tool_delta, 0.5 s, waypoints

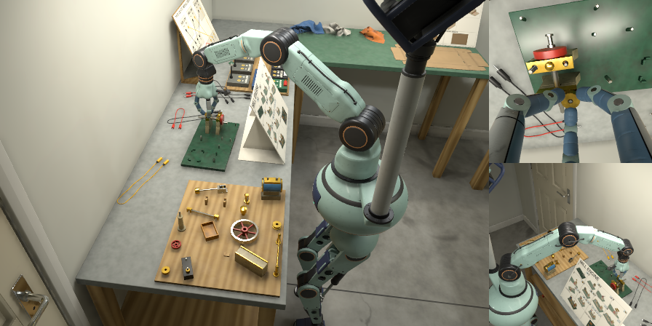R -134 880 1368, 0 100 0, -73 1 -68, 19, tips 0 -17 146, 15 8 147, -15 9 146. Base. Camera 1853, 2 65 76, 100 -3 0

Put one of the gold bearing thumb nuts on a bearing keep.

R499500500500500622485t499507497i489495495m510493495 B501500500
